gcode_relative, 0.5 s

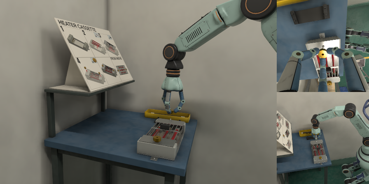R 473 -145 104, 0 0 -100, -84 53 0, 23, tips 0 -19 146, 17 10 146, -17 10 146. Base. Camera 215 718 345, 43 -88 -18, -90 -44 3

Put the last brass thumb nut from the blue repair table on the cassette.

G91 G1 X-1.1 Y-0.5 Z-9.7 A0.0 B0.0 C0.6 S7.8
